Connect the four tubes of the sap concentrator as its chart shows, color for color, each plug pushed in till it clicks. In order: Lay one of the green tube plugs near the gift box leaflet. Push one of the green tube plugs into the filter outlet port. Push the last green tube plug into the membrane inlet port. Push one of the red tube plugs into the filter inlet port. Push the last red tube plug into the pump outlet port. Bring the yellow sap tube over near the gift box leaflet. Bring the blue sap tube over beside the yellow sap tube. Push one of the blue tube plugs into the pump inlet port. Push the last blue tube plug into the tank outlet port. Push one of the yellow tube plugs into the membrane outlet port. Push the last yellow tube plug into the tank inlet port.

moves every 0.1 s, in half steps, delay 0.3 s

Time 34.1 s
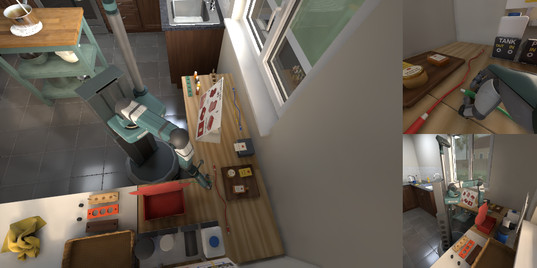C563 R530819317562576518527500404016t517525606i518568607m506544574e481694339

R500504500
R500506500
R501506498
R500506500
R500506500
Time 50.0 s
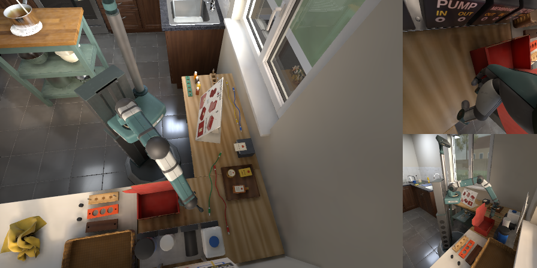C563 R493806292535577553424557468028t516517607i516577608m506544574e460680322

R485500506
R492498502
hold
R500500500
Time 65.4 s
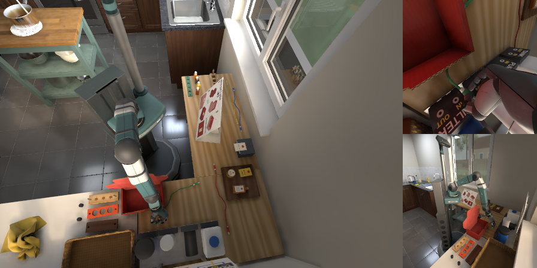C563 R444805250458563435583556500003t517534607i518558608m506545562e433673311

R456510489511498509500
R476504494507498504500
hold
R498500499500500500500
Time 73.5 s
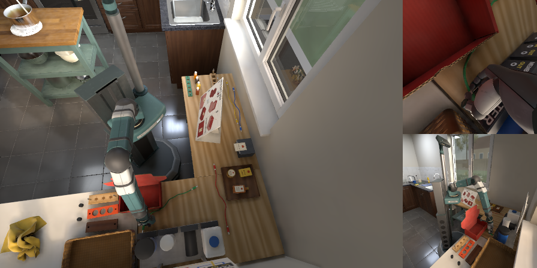C563 R427812249448573456578561509000t519536606i519555607m507544563e426677307

Rt499510495i502491495
Rt499511495i502490495
Ri502490494
Rt499511494
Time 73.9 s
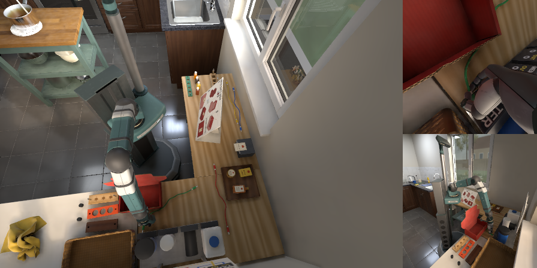C563 R427812249449573454577562512000t520536606i519555607m507545563e426677307

hold
hold
R499502506495518493500
R498502515487536486500
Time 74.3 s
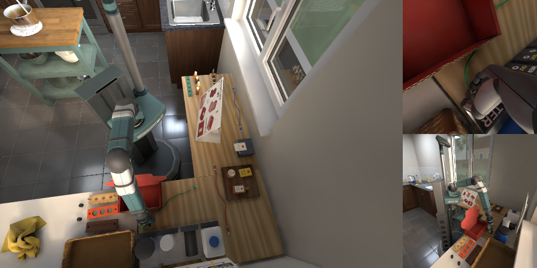C563 R427812249448573454577562511000t520537606i520555607m507545563e426677307

R499504518482548479500
R498504512481554473500
R499504506480556471500
R498506504479556468500
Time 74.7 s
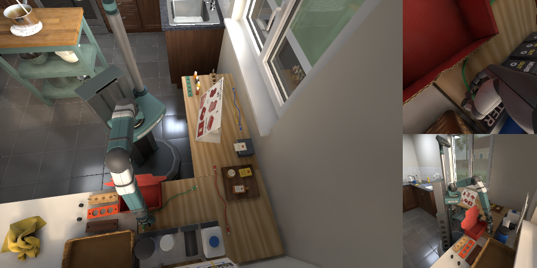C563 R427812251446574459582557494000t519537605i520555607m507545563e425676308

R498508504478554465500
R498508504479552463500
R496514503480550462500
R495522504484544464500
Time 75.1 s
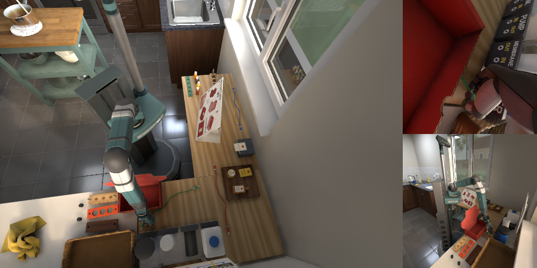C563 R427814252450581470581533452000t519537605i520555607m507545563e424677307

R496530503487530474500
R499532502492516486500t501510496i501491495
R500522500t500506497i500495496m500499502
Rt500498501i499503499m500500506
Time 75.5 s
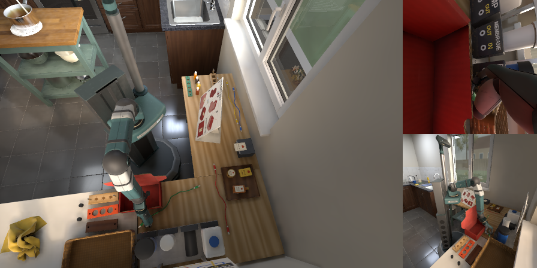C563 R426818253463589474564505424000t518537605i520555607m507545563e422683305

R500504500500500500500t500492502i498510501m500498508
Rt500491502i498510501m500499508
Rt500491503i498510502
R499502502t500494501i498507501m500500503
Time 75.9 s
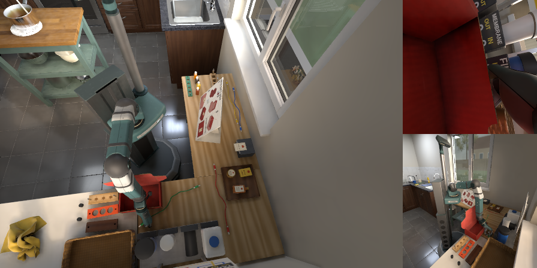C563 R426821253466590473561500421000t518536606i519556606m507544567e422686304

Rt500495501
Ri499502501
R496502498t500502499i500498499
R493502496t501508498i501493498m500500497
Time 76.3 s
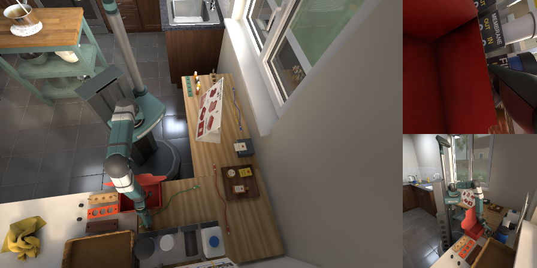C563 R426821253466590473561499421012t517528606i517567607m507543574e422686304

R489502491502502501500t501512496i502489496
R487500491m500500497
R489500491500502500500t499495501i499504502m500500502
R490500492t499494502i499502502
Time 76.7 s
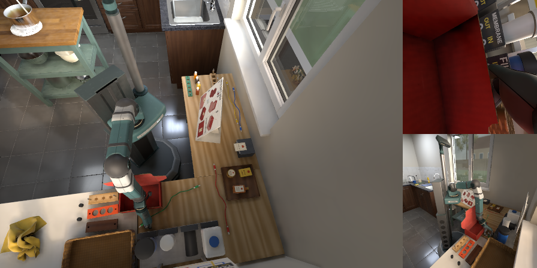C563 R425821253465590473561500420007t518532605i518563606m507543572e421686304

Rt500497501i500499501m500500501
R498502499500500500500t501502500i501496500m500500497
R500504500t501505499i501495499
Rt501506498i501494498m500500497
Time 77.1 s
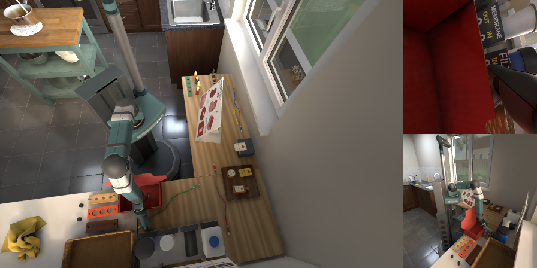C563 R423821251465590474559500419007t517530605i518562606m507543573e420686304

R499504502t501506498i501494498m500500497
Rt500506497i501493497m500500497
Rt500507497i501492497m500500497
Rm500500497
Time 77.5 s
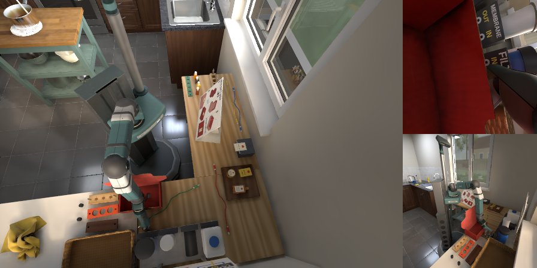C563 R423821251465590474559500419002t518534605i519559606m507543570e420686304

R499500502t500508497i502490496m500500497
R499484502503494506500t500509497i502489496
R501466503507486513500t500509496i502489495m500501498
R506464501509474521500t500506497i501492496
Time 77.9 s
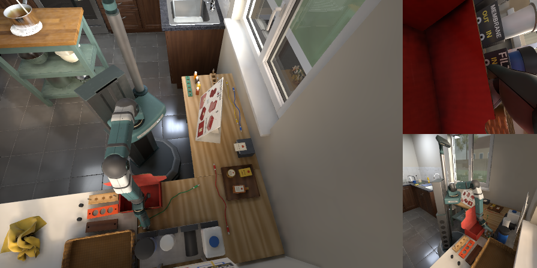C563 R424821251465590474559500419001t518535605i518559607m507543566e420686304

R509472500514464528500t500503499i501495497m500501499
R508482498518458533500m500501499
R508488498517452535500
R509492500518450533500
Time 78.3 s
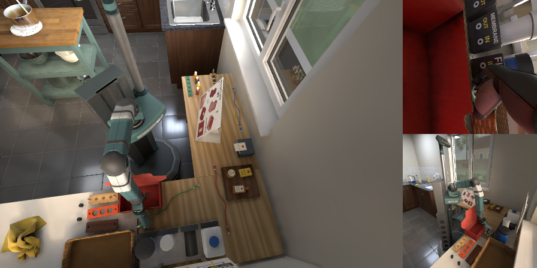C563 R424815251458587473569512429002t518534606i518558608m507544563e421679306

R508494498519450531500
R509496496520448529500
R510496494519448527500
R508498493517454523500
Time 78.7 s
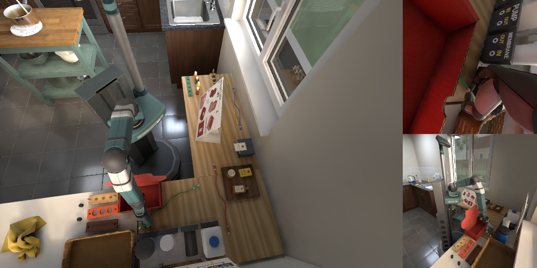C563 R425813251447578467583539460002t518534606i519558608m507545562e424676308

R506502494513460518500
R505502496511470513500
R505502496509478509500
hold
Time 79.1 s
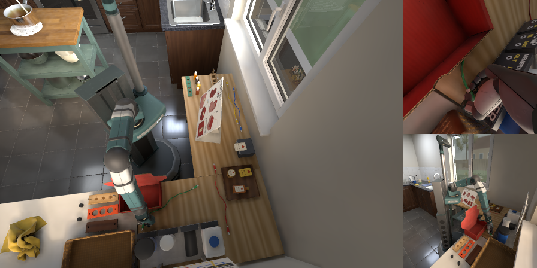C563 R427812249447573457582558497002t518534606i519558608m507545562e425677308

hold
R500500500500500500500
hold
hold
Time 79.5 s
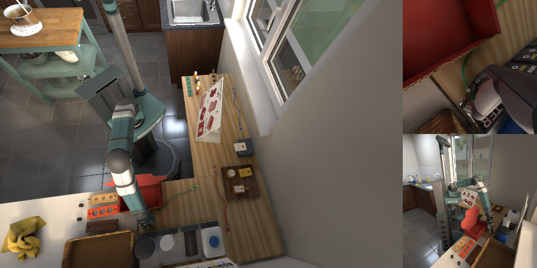C563 R428812248449572454578562511002t518534606i519558608m507545562e426678307

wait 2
R499496502495490502500
R499492502491484504500
R498494499492488502500
R501498494
R500500491
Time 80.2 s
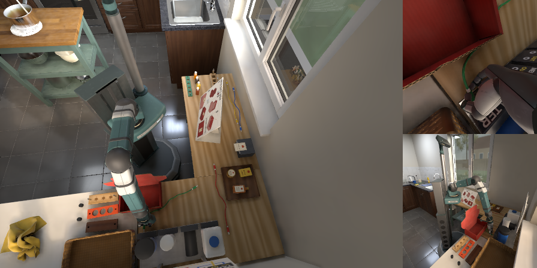C563 R428811248451570448576564513002t518534606i519558608m507545562e426677308

R501500489
R500498491
R501498489
R502500488500500500500t499505498i501494496
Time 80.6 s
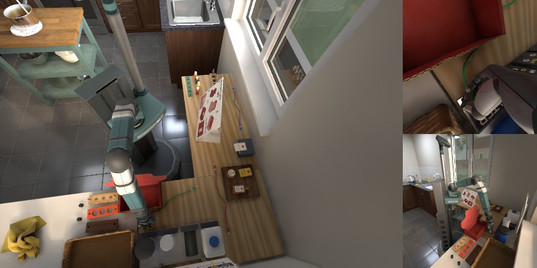C563 R428811246451569446576564513003t518534606i519558607m507545562e426677308

R500500491t499504498i501495497
R500500496t499505498i501494497
Rt499506497i501493497
Rt499508496i501492496
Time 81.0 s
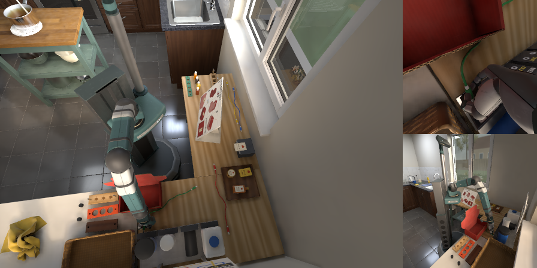C563 R428811245451569446576564513003t518534606i519558607m507545562e426678307

Rt500509496i502491495
Rt500510495i502490494
Rt500511495
hold
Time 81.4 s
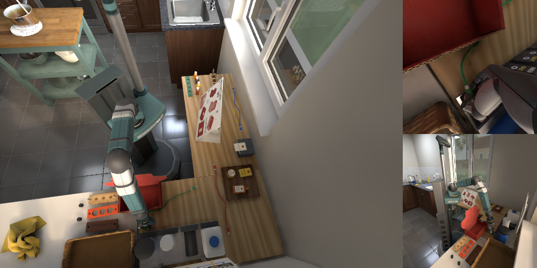C563 R428811245451569446576564513003t518534606i519558607m507545562e426678307

hold
R501498503
R501500507
R500504512t500509495i502491495
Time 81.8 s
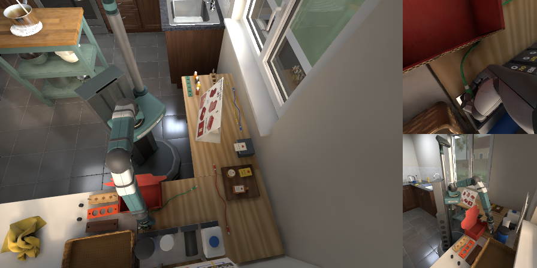C563 R428811245451569446576564513003t518534607i519558607m507545562e426678307

R501506510t499505497i501494497
Rt499504498i501495498
hold
hold
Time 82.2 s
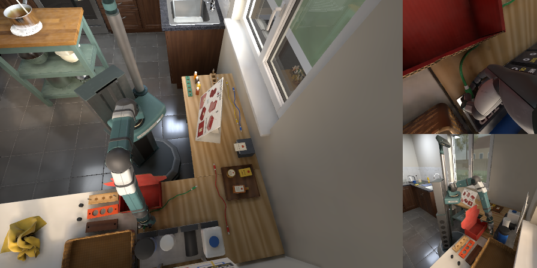C563 R428812246451569446576564513003t518534606i519558607m507545562e426678307

hold
hold
hold
hold
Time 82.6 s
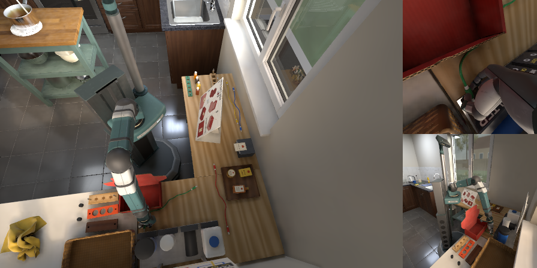C563 R428812246451569446576564513003t517534607i519558607m507545562e426678307

R500500500508500502500
R500500500516498504500
R500498500519498503500
R500498500517500502500
R500498496511500501500
R500500491
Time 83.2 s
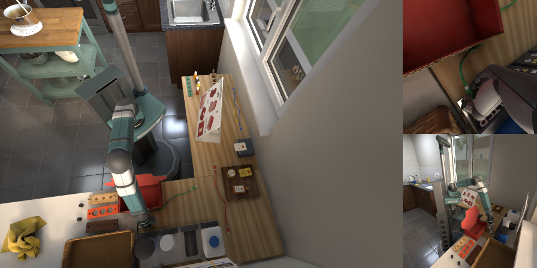C563 R428812247450572452574564520003t517534606i519558607m507545562e426679307

R500500491
R501500494
R500500496
R501500494
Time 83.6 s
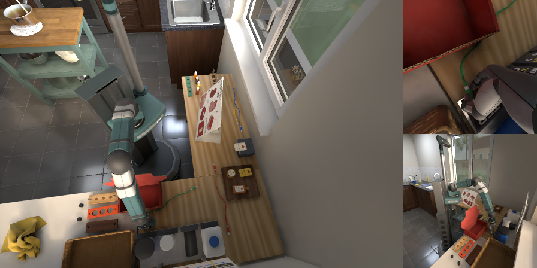C563 R428812245450574456574564523003t517534607i519558607m507545562e426680307

Rt500505498
Rt500506497i501494497
Rt499507496i501493496
Rt500508496i502492496
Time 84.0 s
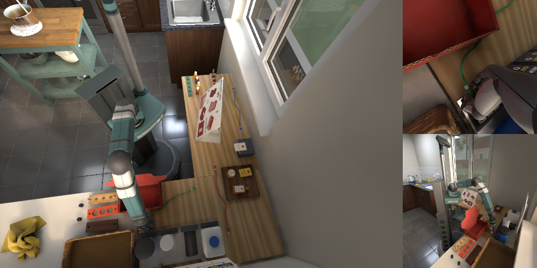C563 R429812245450574456574564523003t518534606i519558607m507545562e426681306

Rt500510495i502491495
Ri502490494
hold
Rt500511495
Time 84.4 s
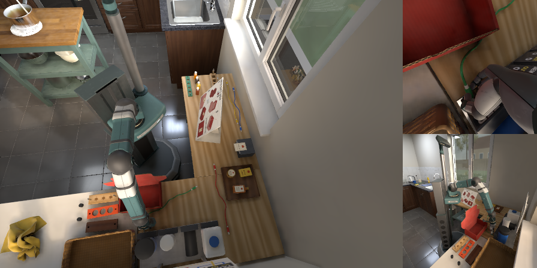C563 R429812245450574456574564523003t518534606i520557607m507545562e426681306

Rt500513493i501488493
R500498500t500514492i502487492
R501498503t500515492i500486492
R502498501
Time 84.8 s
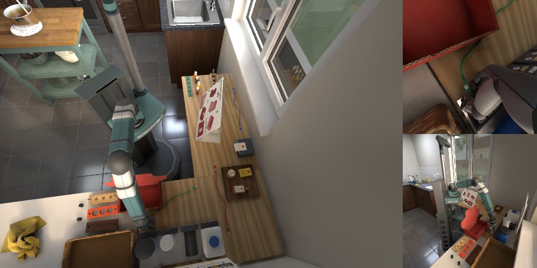C563 R429812245450574456574564523002t519534606i521557607m507545562e426681306

R502500496t501514493i503487493
R501500494t500512494i501489494
R502500492t500511494
Rt500509495i502492495
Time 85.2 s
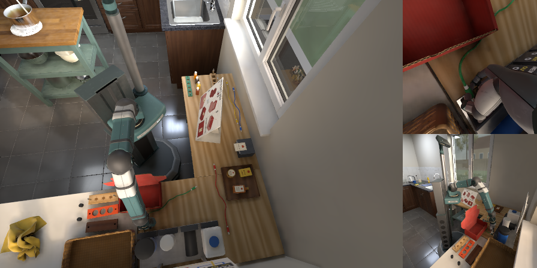C563 R429811245450574456574564523002t518534607i519557607m507545562e426680307

Rt500510494i502490494
Rt500512494i502489494
Rt500514493i503488493
R500498496t500515492i503486492
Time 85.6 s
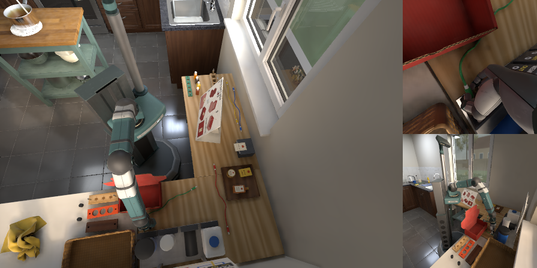C563 R429812244450574456574564523002t519534606i519557607m507545562e426681306

Rt500516491i503486491
hold
hold
R501498494
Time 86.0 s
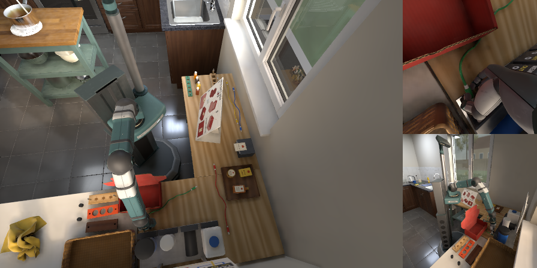C563 R429812244450574456574564523002t519534607i519557607m507545562e426681306

R502500492
R501500489
R501498489
R501498489
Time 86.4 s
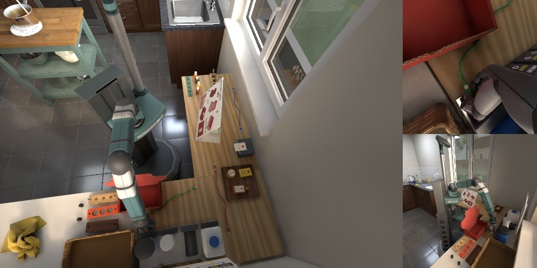C563 R429812244450574456574564523002t519534607i519557607m507545562e426681306

hold
hold
hold
hold
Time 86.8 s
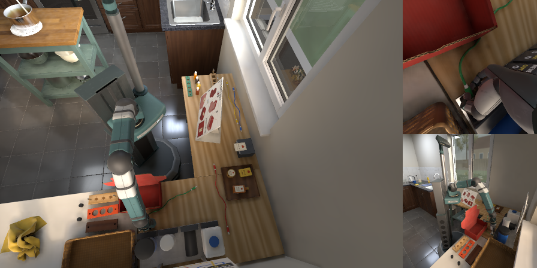C563 R429812243450574456574564523002t519534606i519557607m507545562e426681306

Rt499512494i502489494
R501498498t500504498i501496498
R500498500t500499500i499501500
R500500504t500497500i497503500
